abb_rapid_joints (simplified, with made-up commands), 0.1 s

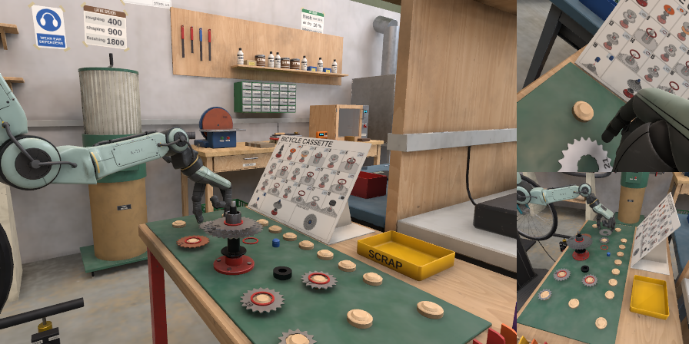R joints -36 16 83 -14 -65 23, 593 340 35, 0 0 -100, 97 26 0, 43, tips 20 14 149, 20 99 150, 8 53 89, -13 48 80. Torso joints 780. Base. Camera 456 -625 340, 27 95 -18, 96 -28 0
MoveAbsJ [-35.9,16.3,82.6,-13.7,-64.5,22.9], v10, fine, tool0;
g_MoveTo 42.6;
Set_thumb [19.9,13.9,148.6];
Set_index [19.5,98.6,150.2];
Set_middle [8.1,52.6,89.2];
Set_ring [-13.3,48.2,79.5];
Set_torso [780.0];
Set_base [0.0,0.0,0.0];

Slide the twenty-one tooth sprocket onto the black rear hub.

MoveAbsJ [-36.0,16.2,81.7,-13.9,-63.6,23.3], v40, fine, tool0;
g_MoveTo 42.4;
Set_thumb [19.8,14.1,148.6];
Set_index [19.5,98.4,150.2];
Set_middle [8.2,52.6,89.3];
Set_ring [-13.3,47.8,79.0];
